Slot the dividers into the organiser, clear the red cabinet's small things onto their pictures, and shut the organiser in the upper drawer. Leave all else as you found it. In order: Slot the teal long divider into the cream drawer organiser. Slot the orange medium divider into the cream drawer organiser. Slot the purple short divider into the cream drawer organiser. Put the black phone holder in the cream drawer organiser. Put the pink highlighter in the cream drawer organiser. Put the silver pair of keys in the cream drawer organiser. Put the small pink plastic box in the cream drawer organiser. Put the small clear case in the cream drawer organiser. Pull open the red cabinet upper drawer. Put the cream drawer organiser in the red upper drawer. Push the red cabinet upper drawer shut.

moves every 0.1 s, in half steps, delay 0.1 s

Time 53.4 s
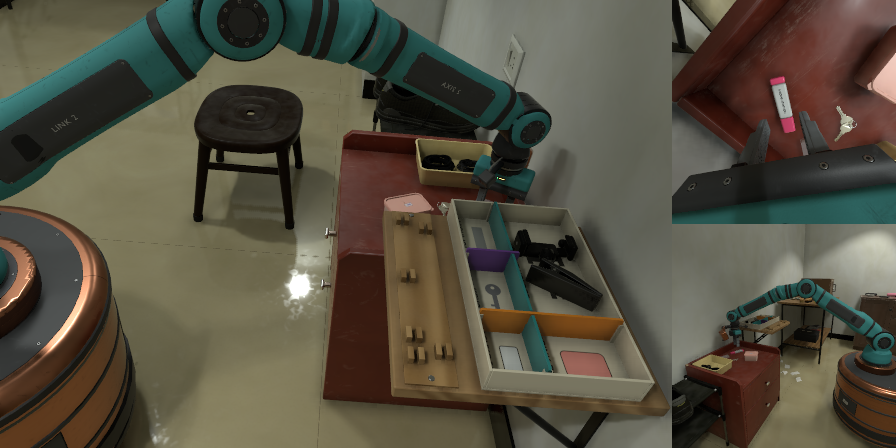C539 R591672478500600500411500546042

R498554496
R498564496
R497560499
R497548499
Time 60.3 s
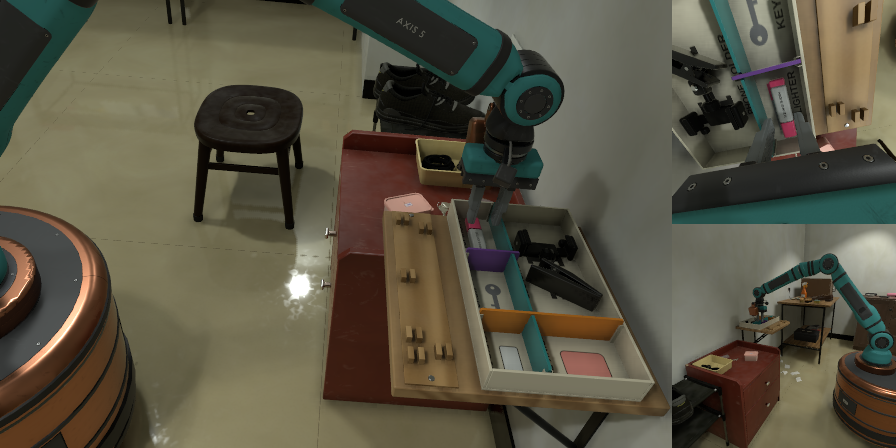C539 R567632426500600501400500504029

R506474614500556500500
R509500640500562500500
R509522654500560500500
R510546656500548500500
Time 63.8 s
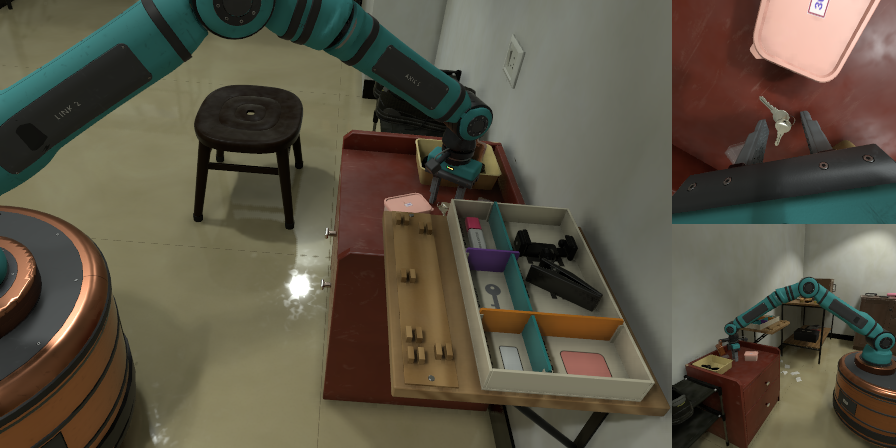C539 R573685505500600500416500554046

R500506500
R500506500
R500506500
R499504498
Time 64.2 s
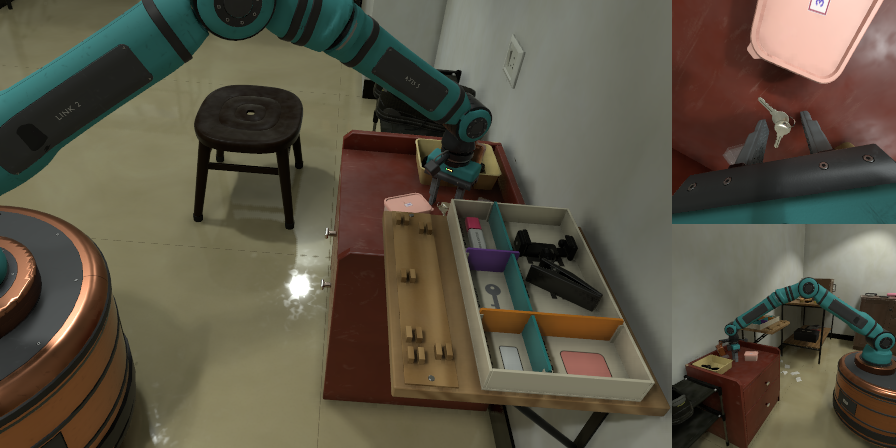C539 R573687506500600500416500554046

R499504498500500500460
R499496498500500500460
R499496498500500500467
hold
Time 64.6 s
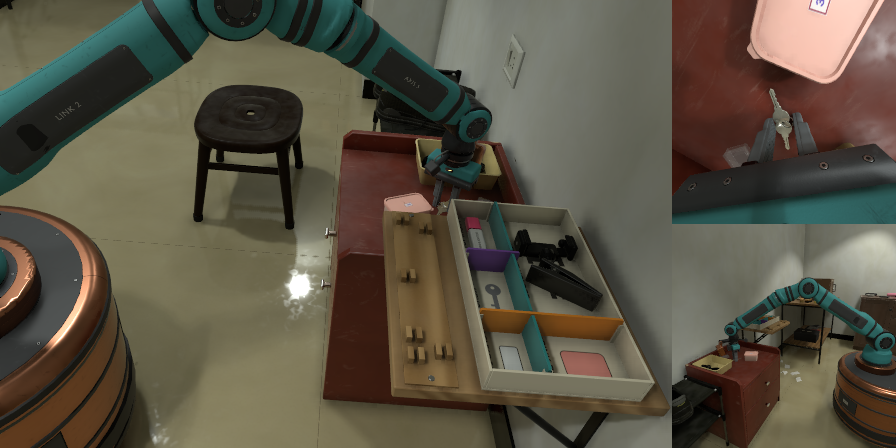C539 R573687506500600500416500554024

hold
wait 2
R497480499
R497460499
R499430498
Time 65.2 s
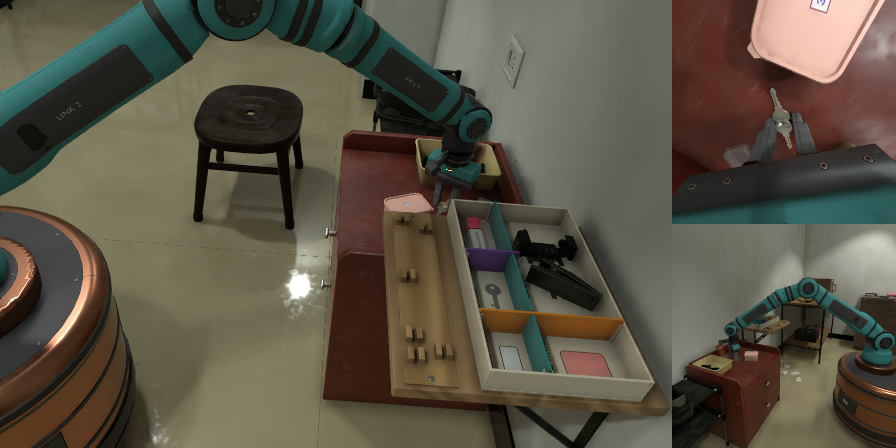C539 R573687506500600500416500554024

R499406498
R499382498500496500500
R499366498500492500500
R499352498500488500500
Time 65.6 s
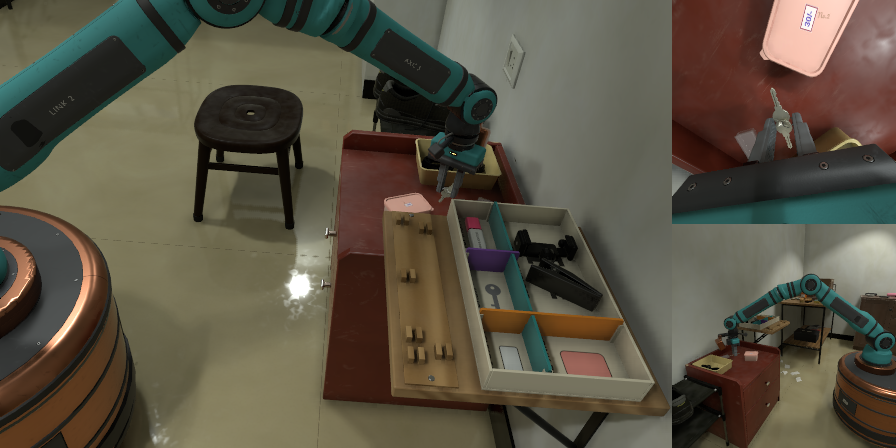C539 R573674505500600500416500554024

R499344498500486500500
R499340487500484500500
R497344470500482500500
R496358437501480502500
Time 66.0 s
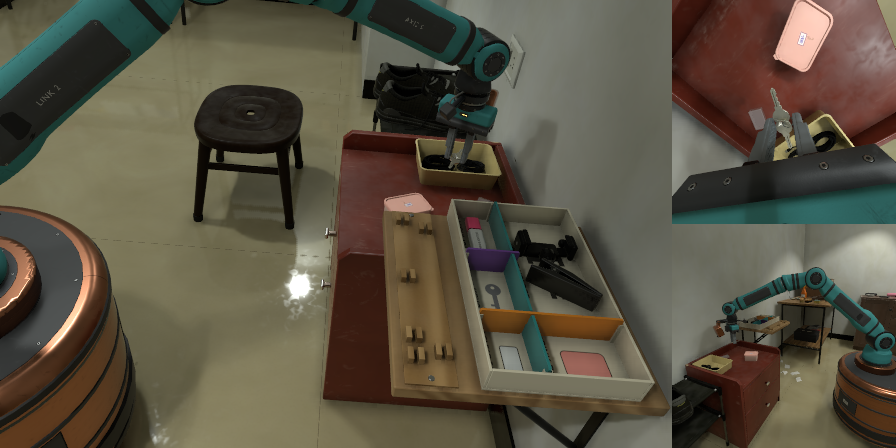C539 R573650505500600500412500547024

R493384405501480502500
R490420374500480500500
R488452355500482500500
R487476344500482500500
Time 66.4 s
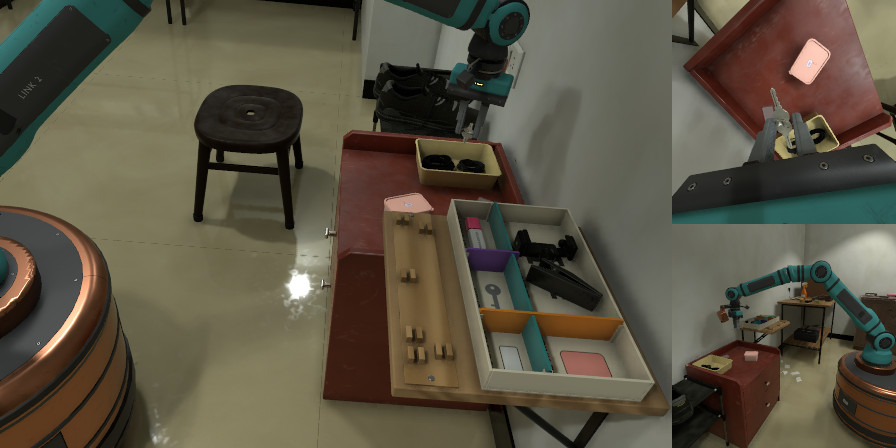C539 R573631495500600501408500538024

R488490338498484501500
R489494337498484501500
R487498338498484501500
R489496339500484500500
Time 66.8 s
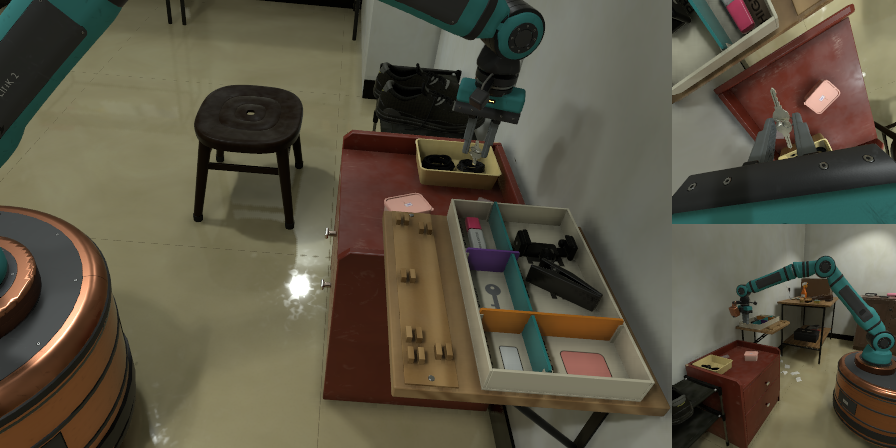C539 R571628467500600501404500528024

R487496338500484500500
R488496338500484500500
R488496337498484500500
R488498337498484500500
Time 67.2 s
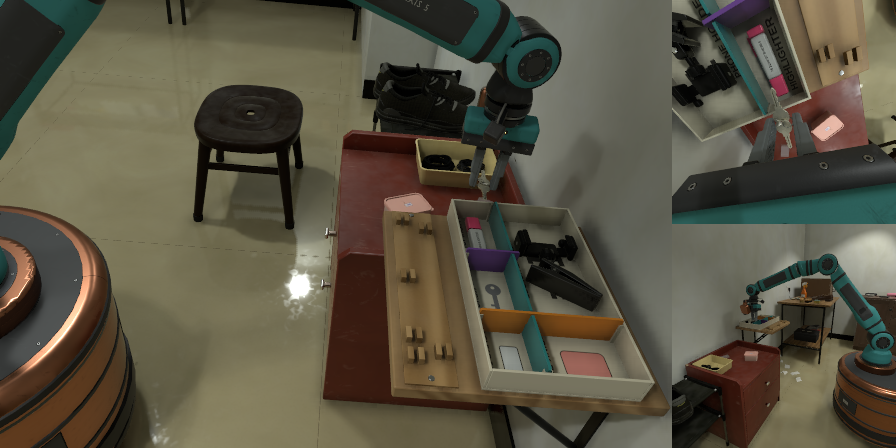C539 R569628441500600501402500519024

R487500338498484500500
R488498344500484500500
R489496354500486498500
R490500372500488500500
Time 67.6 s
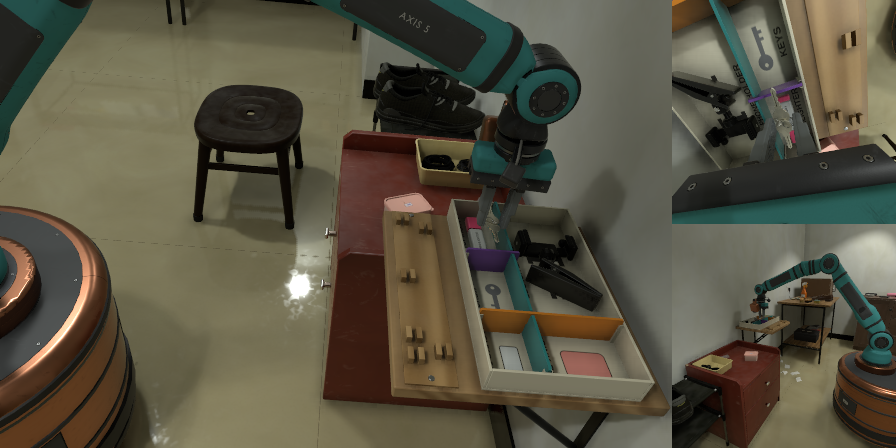C539 R567628415500600501400500509024

R492504394498490500500
R494512424498492500500
R496516452
R495512478
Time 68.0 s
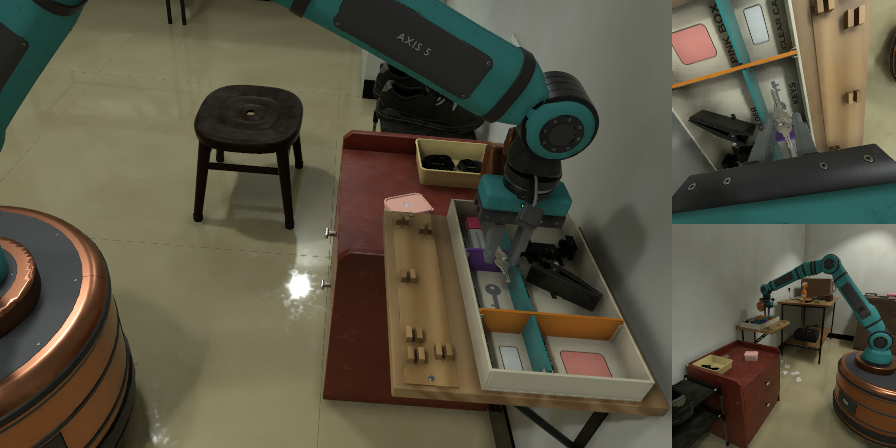C539 R566629396500600501400500503024

R498506490
hold
hold
hold
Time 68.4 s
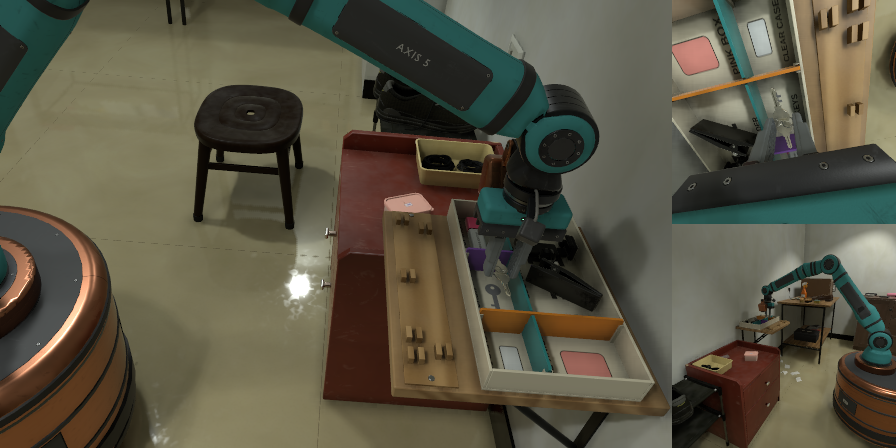C539 R566631393500600500400500502024

hold
R498510502
R498524504
R498540504
R498548502
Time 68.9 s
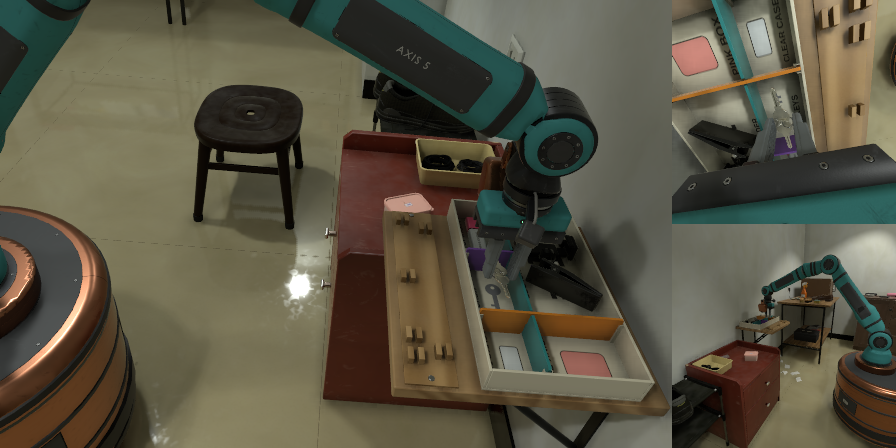C539 R566632393500600500400500502024

R498550502
R498546500
R498538500
R498526500
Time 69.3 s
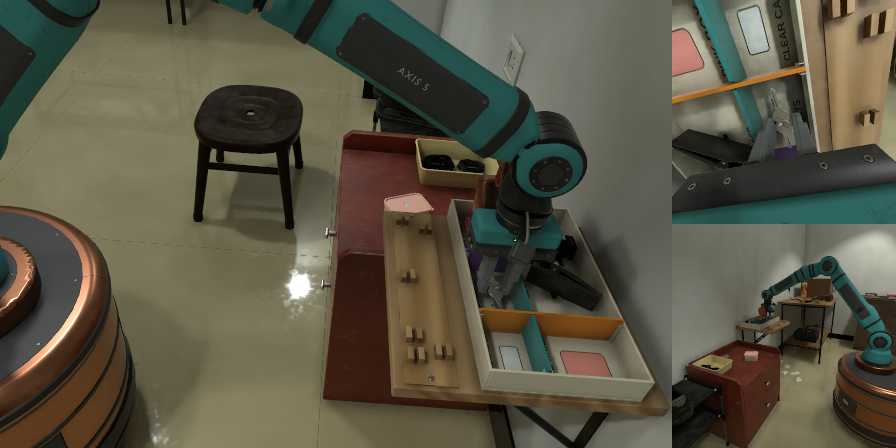C539 R566641393500600500400500502024

R498514500
R498506502500500500510
R498500502500500500506
hold
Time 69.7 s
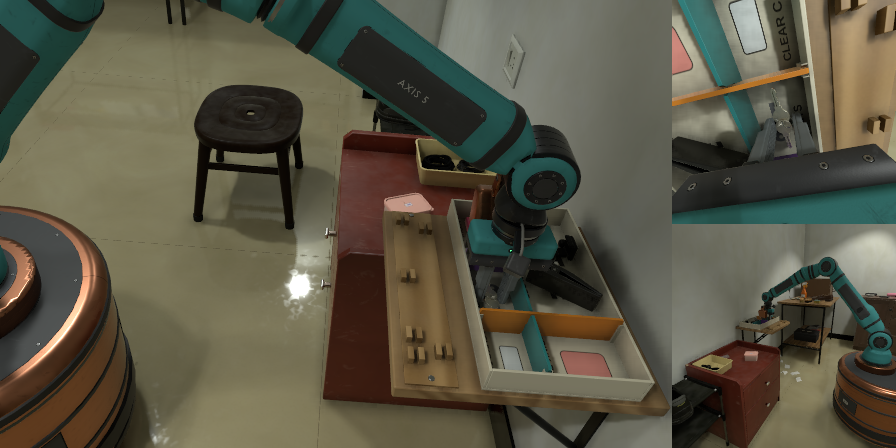C539 R566644393500600500400500502032

R500498500
hold
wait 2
R498478500
R498460500
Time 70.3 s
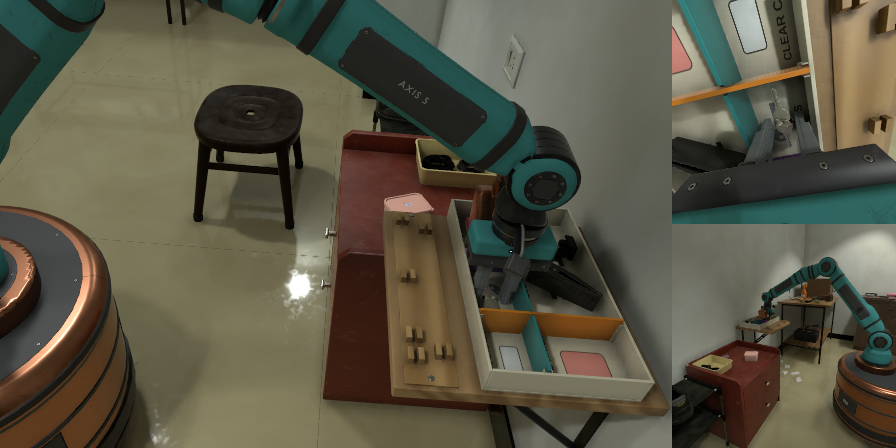C539 R566645393500600500400500502030

R498434500
R498418502
R498408508
R495408524500498500500
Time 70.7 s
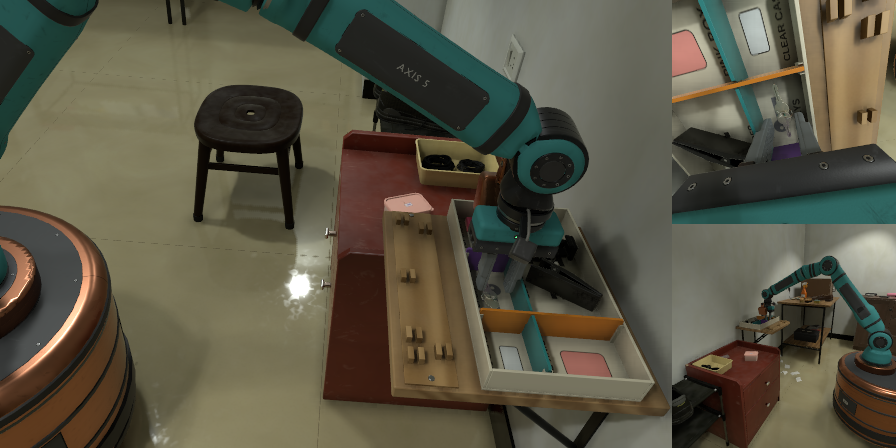C539 R566636393500600500400500502030

R487428562500492500500
R480452604500488500500
R473476640500486500500
R472490656500484500500
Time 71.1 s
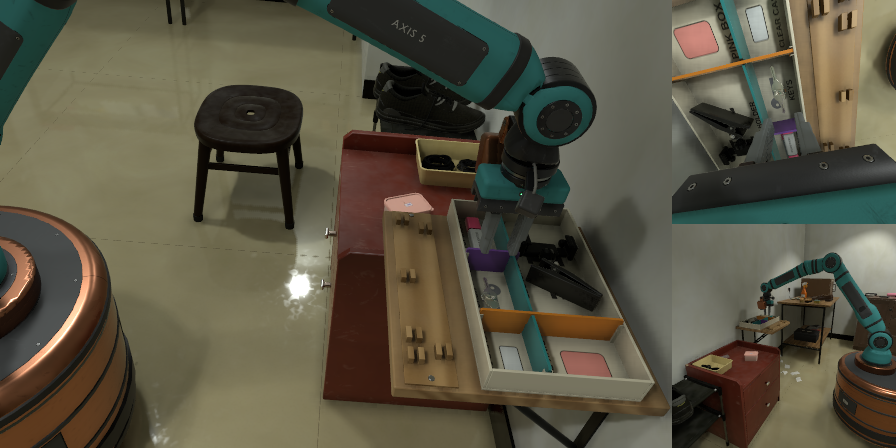C539 R565624401500600500400500499030

R471494659500484500500
R470500661500482500520
R470510660502482500500
R470520658502482500527
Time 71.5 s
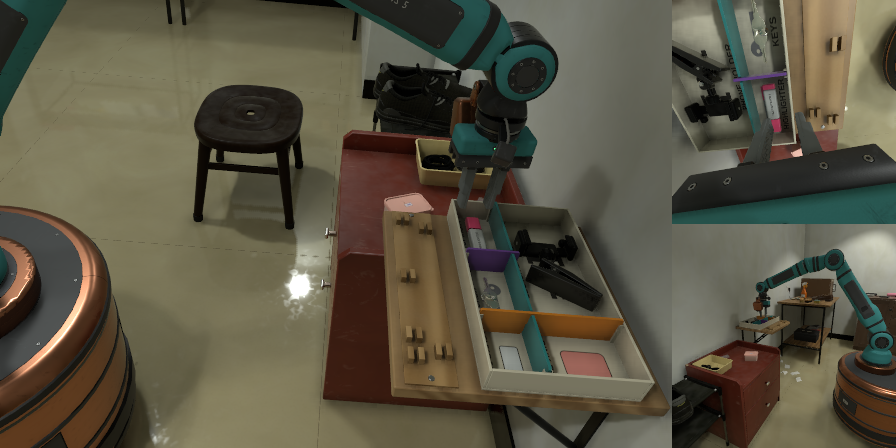C539 R560623426500600500400500490042

R470540653502482500500
R474556646500482500521
R473578637500482500500
R476594628502482500520
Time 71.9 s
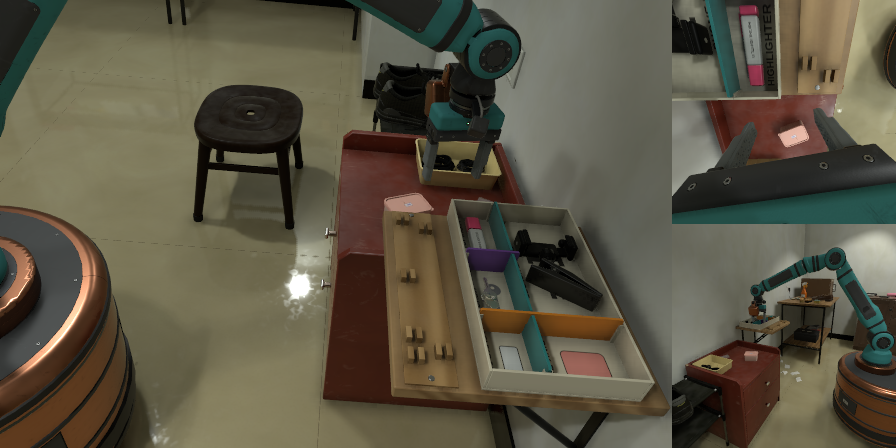C539 R556629452500600500402500480090

R477606618502482500500
R479610612502484499500
R478608606502484499500
R479604600503486499500
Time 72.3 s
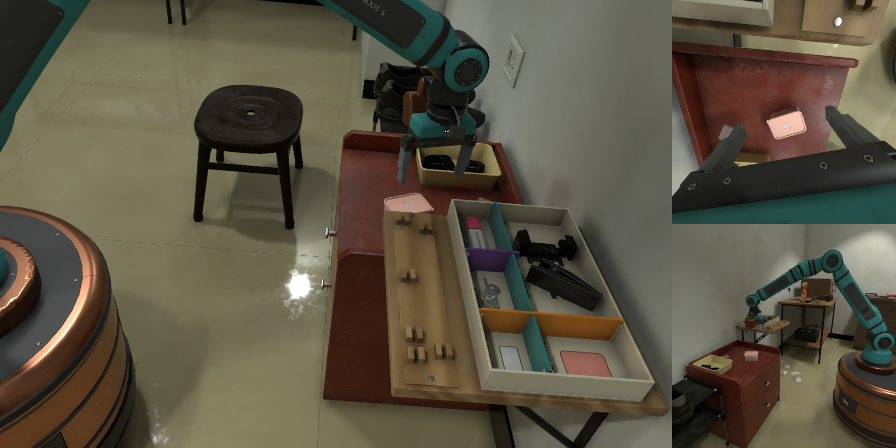C539 R552646472500600500405500470110

R483592583500486500500
R486582567500490500500
R492564544
R494548526502496501500
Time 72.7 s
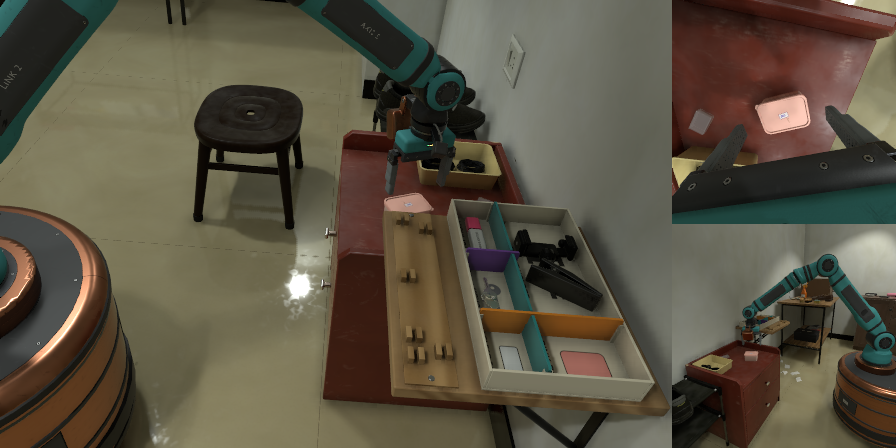C539 R550662487500600500407500463110

R496526509
R497512503
hold
hold
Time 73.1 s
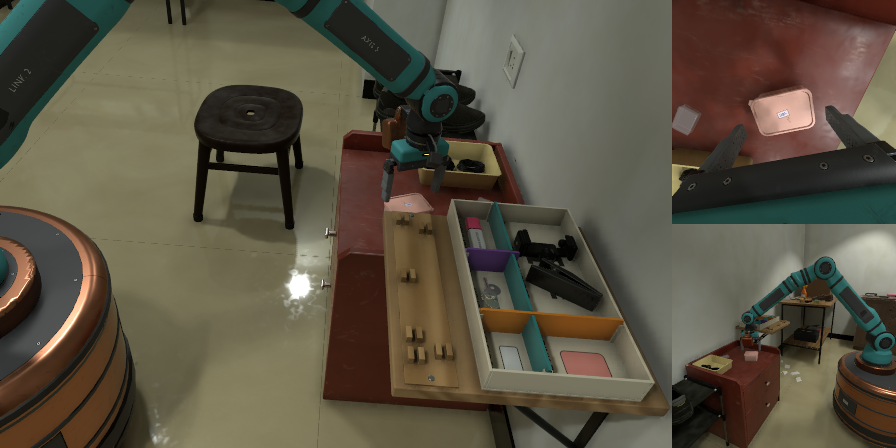C539 R549669490499600500408500461110

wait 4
R499496497
hold
hold
R500508500
R500522500
R500536500
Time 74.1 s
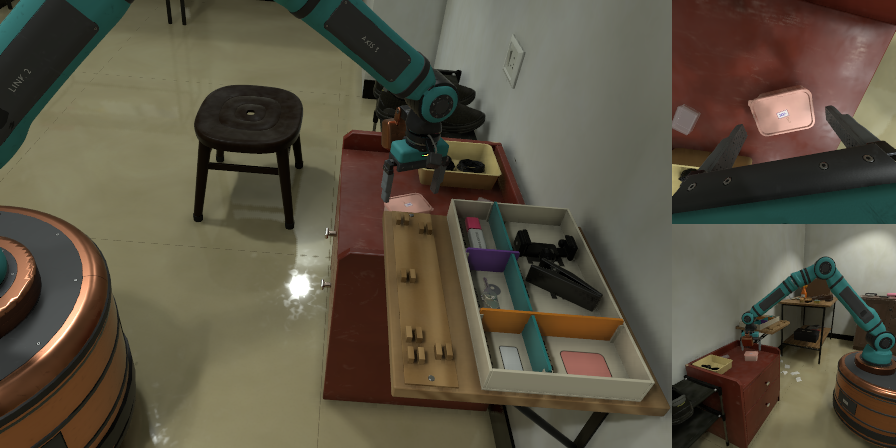C539 R549669490499600500408500461110

R498540499
R498542499
R498540499
R500536500
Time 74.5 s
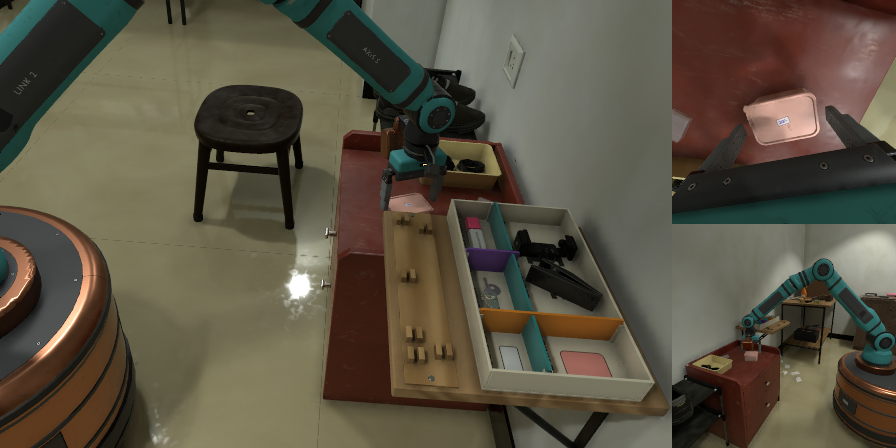C539 R549675490499600500408500461110

R500528500
hold
hold
R499500497
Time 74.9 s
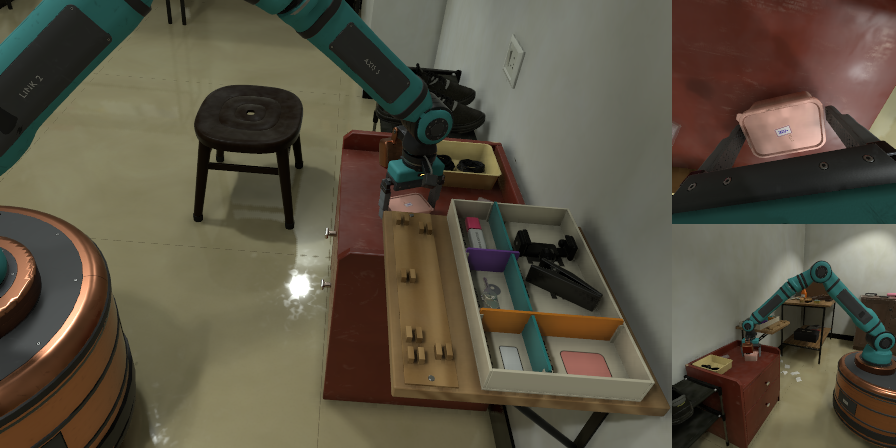C539 R549681490499600500408500461110

R499498497501502498460
R498498499501502498460
R498496499500500500460
R498496499500500500490
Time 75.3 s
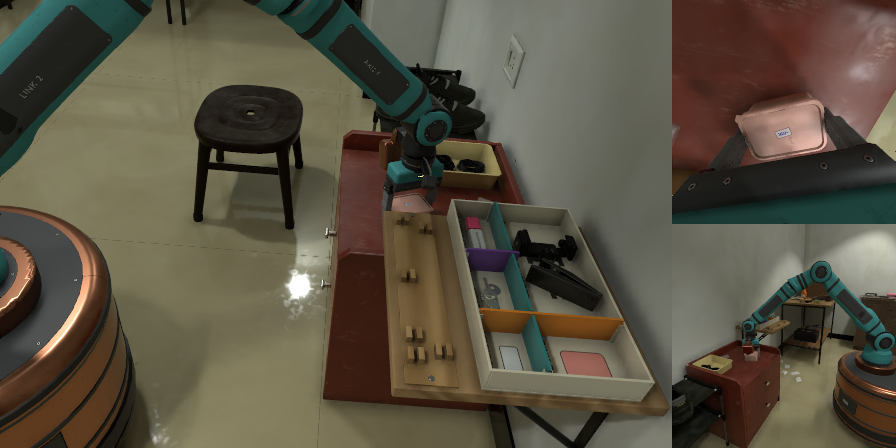C539 R549681490500600500408500462093

R500496500500500500490
R500498500500500500490
hold
hold
R499496497
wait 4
R498478499
R498456499
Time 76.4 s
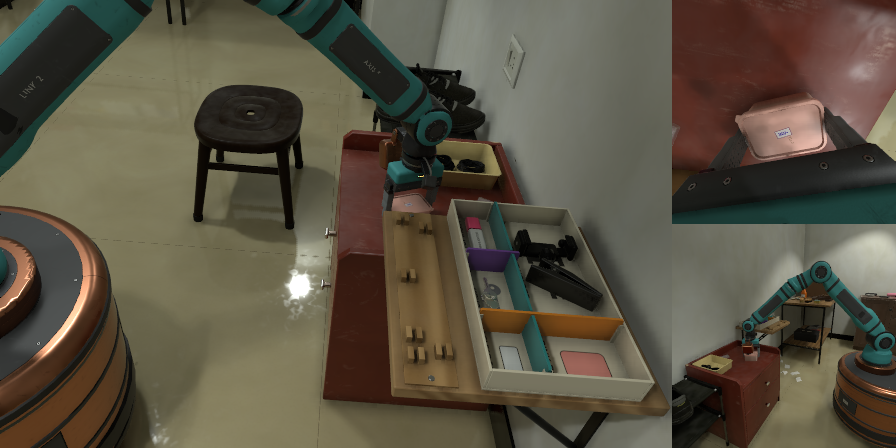C539 R549681490500600500408500462093

R499424497
R500402494
R507380477500504500500
R513366458500508500500
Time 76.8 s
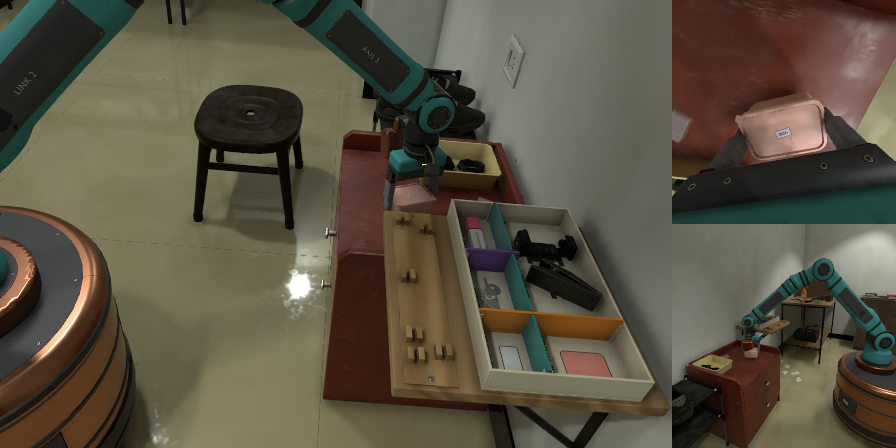C539 R549672490500600500408500462093

R519354439500510500500
R522350427500512500500
R525350422500512500500
R526354416500512500500
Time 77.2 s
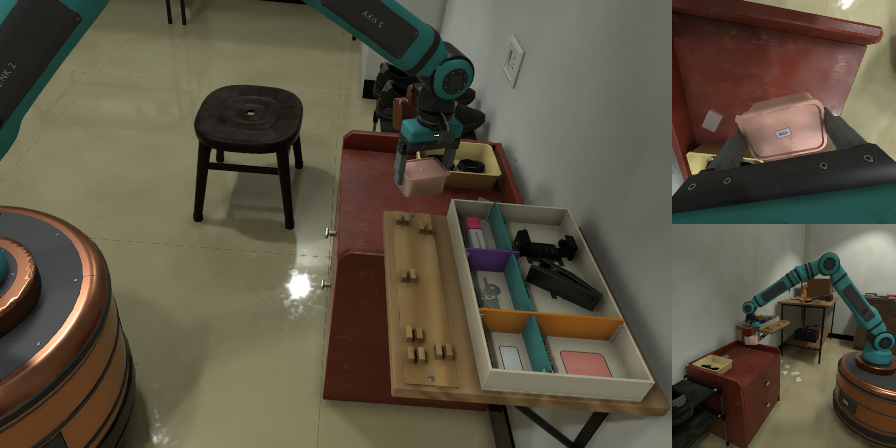C539 R552650482500600501406500466093

R530364405500514500500
R534376389498514499500
R541400372498514499500
R544424357498514499500
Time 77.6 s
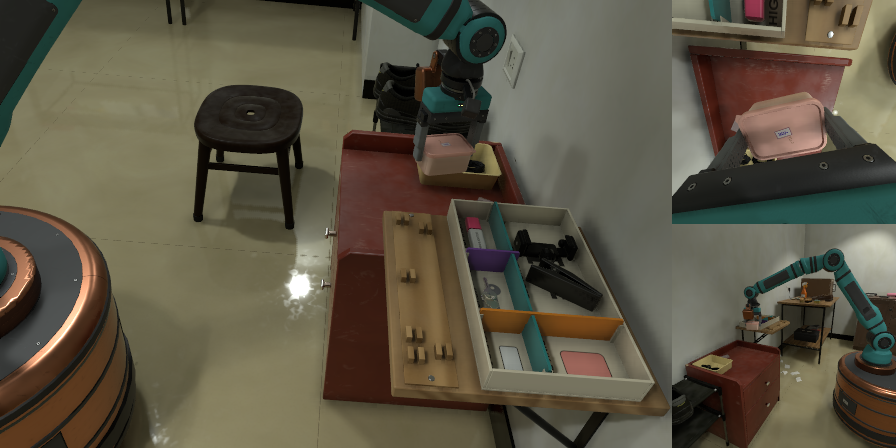C539 R557628467500600501404500473093

R548454347500514500500
R550474341500514500500
R551488339500512500500
R552494339498512500500
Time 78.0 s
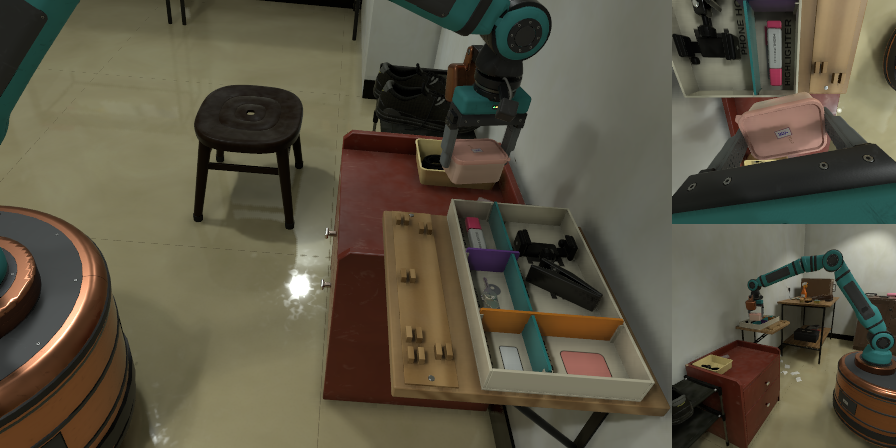C539 R565618443500600501402500481093

R551498338498512500500
R552500338498512500500
R551498338500514500500
R552498337500512500500
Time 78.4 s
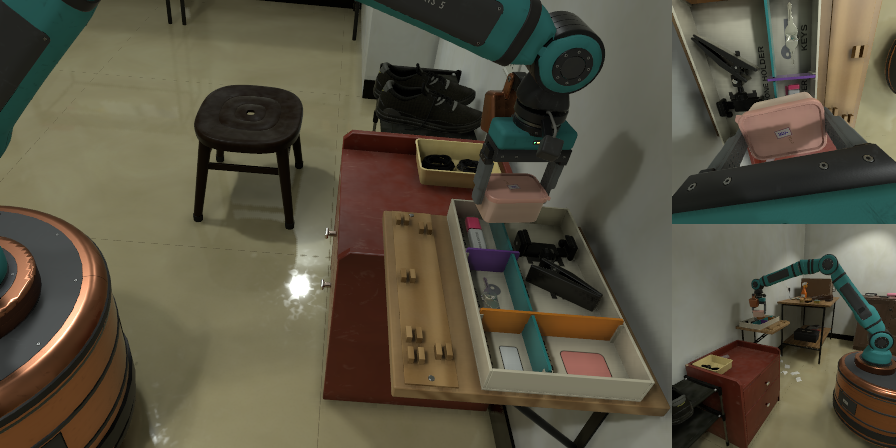C539 R574618417500600501401500488093

R551498337498512500500
R552498338498512500500
R551498343498512498500
R548500350498512498500
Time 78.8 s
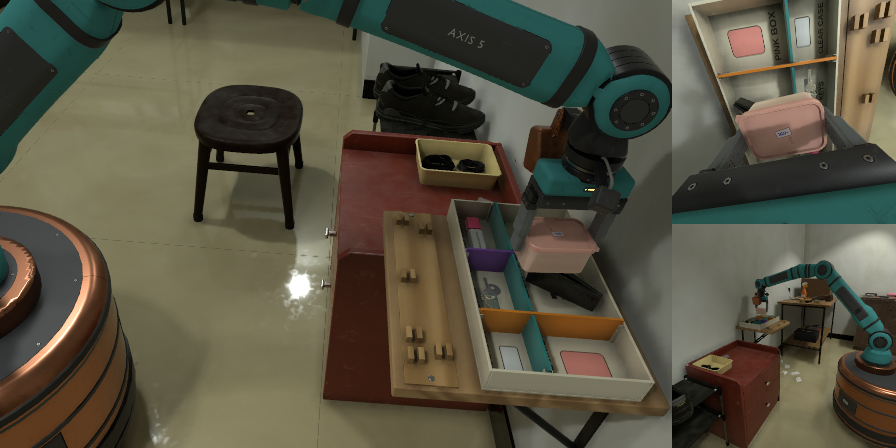C539 R582618391499600501400499495093

R541512373498510498500
R530526401498508500500
R518534436
R510536468
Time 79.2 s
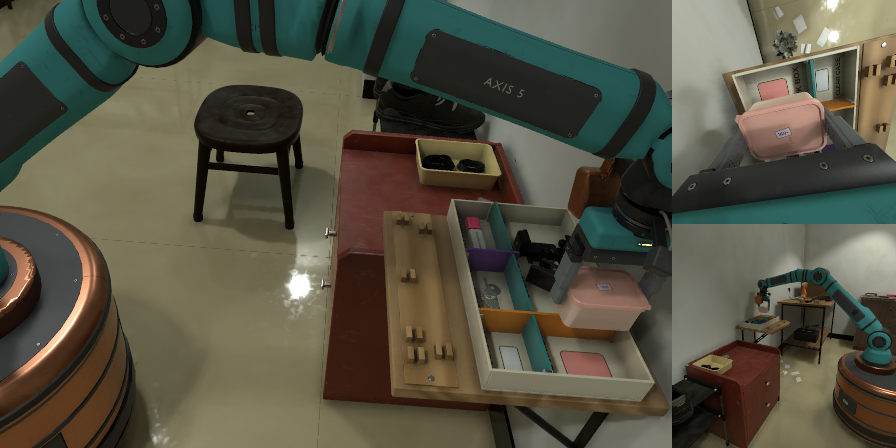C539 R590620369500600500400500501093

R502524488500502500500
R500512498
hold
hold
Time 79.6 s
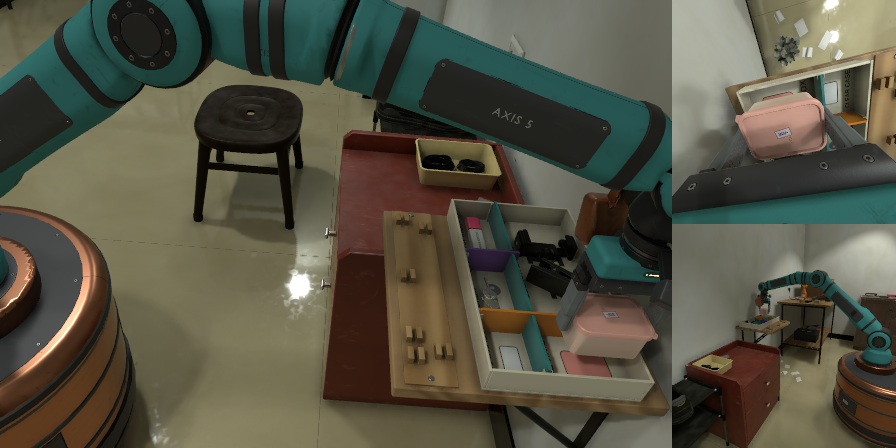C539 R591625364500600500400500502093

hold
hold
hold
R498496504
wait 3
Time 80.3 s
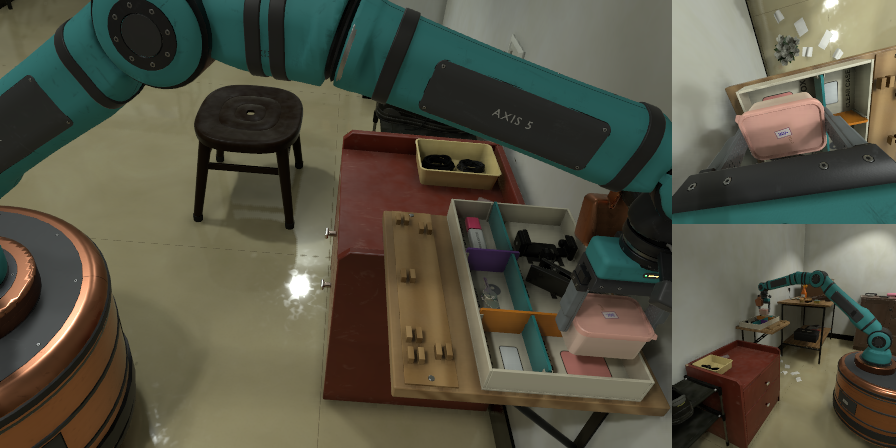C539 R591625365500600500400500502093

hold
R498510504
R498524504
R498540504
R498548504
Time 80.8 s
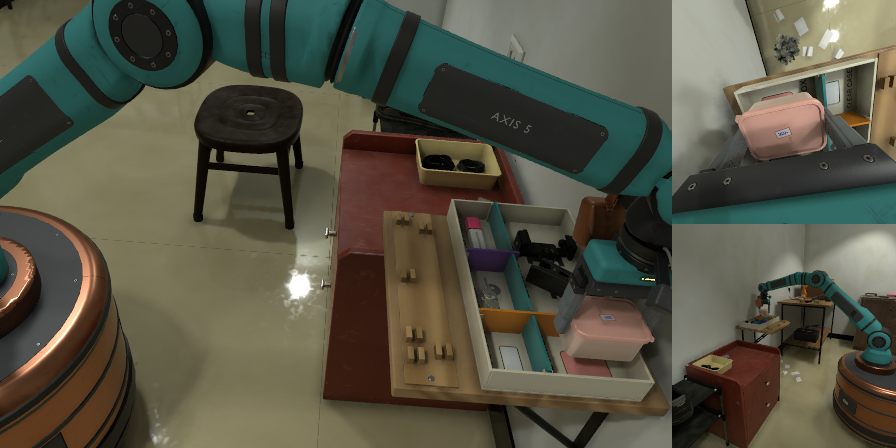C539 R591628365500600500400500502093

R498548502
R498544502
R498538502
R498528502
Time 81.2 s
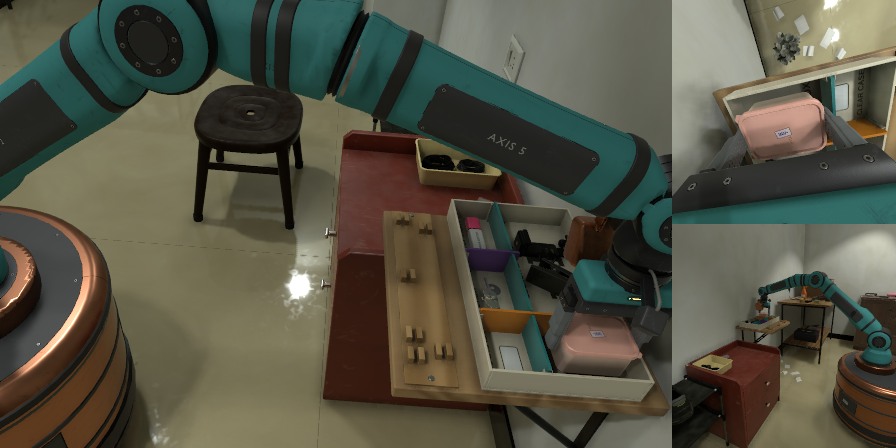C539 R591636365499600500400499502093

R498516502
R498506502500500498510
R498500500500500498506
hold
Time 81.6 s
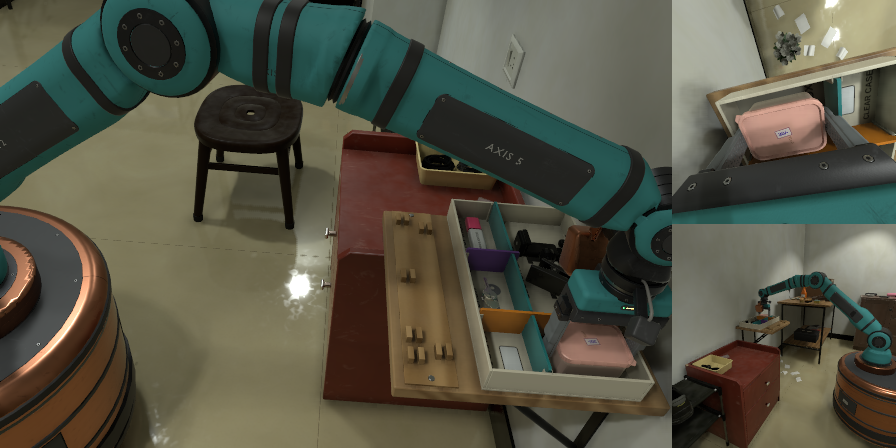C539 R591639365500600500400500502103

hold
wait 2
R498478502
R498458502
R498430504
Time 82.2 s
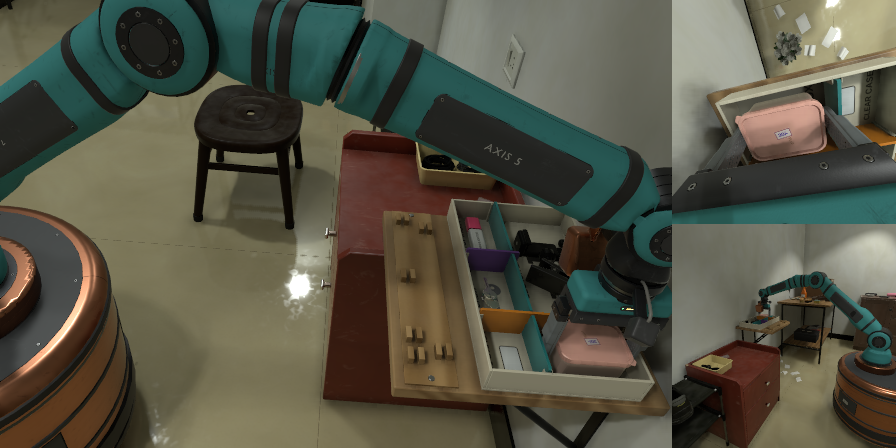C539 R591639365500600501400500502099

R498418512
R501422550500504500500
R502440592500508500500
R504464632500512502500
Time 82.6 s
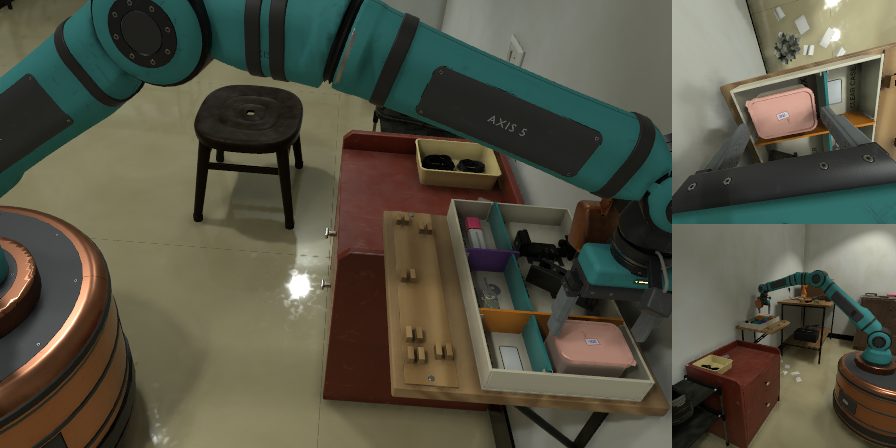C539 R591628367500600501400500503099

R504482652500512500500
R505490662500514500500
R505494668500514500488
R504494670500514500500
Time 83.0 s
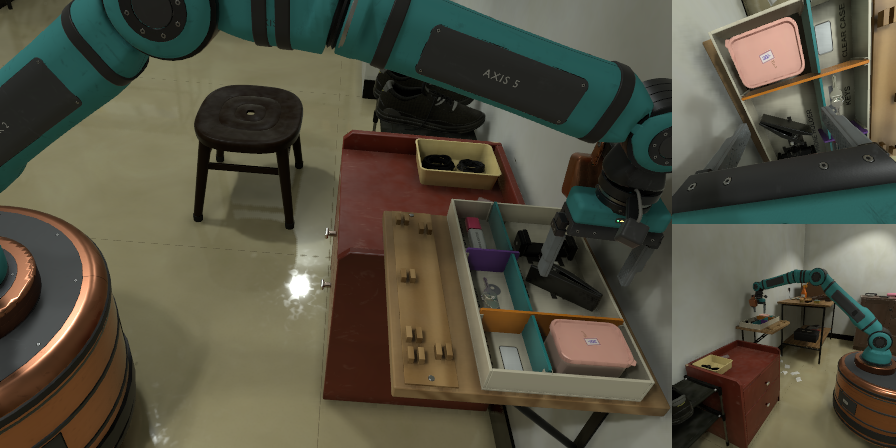C539 R592624390500600500400500509099

R504496669500514500487
R503496667500514500500
R504500667500514500488
R506508668502514500500
